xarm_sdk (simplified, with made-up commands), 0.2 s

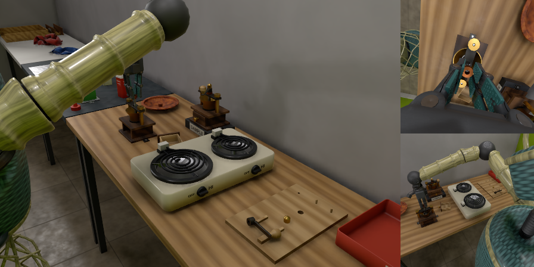R 683 211 188, 0 1 -100, 99 -11 0, 20. Base. Camera 22 -1004 667, 57 69 -44, 77 -64 -1
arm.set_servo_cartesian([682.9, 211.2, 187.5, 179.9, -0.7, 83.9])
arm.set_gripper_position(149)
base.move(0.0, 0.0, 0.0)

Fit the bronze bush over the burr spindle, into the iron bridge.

arm.set_servo_cartesian([683.1, 211.1, 181.9, 179.8, -0.7, 83.9])
arm.set_gripper_position(0)
base.move(0.1, 0.0, 0.0)
